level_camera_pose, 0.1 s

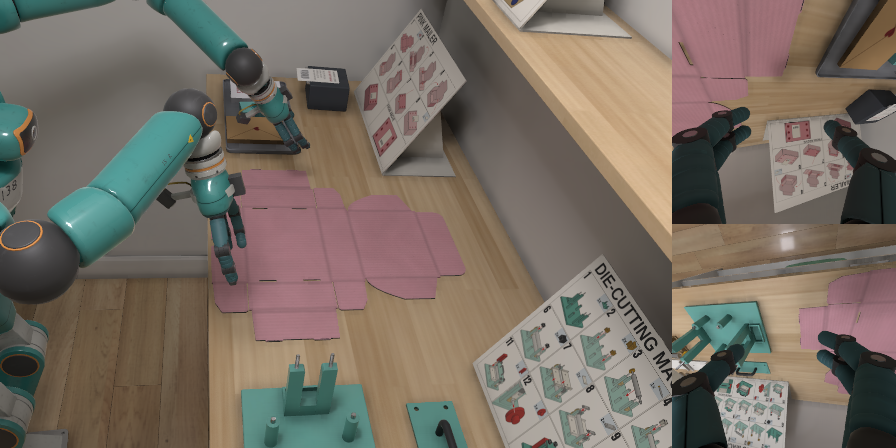R -72 699 780, 30 94 -15, -7 18 98, 82, tips 0 -54 146, 12 45 147, -12 45 147. L 8 766 1289, 48 78 40, -33 -26 91, 82, tips 0 54 146, 12 -45 147, -12 -45 147. Base. Camera 1723, 8 62 78, 99 -13 0
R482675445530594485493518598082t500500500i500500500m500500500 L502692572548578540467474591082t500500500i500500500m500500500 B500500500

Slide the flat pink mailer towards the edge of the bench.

R494679449539590481496523597063t500509500i500488500m500488500 L504694572549578539467475591064t500491500i500511500m500511500
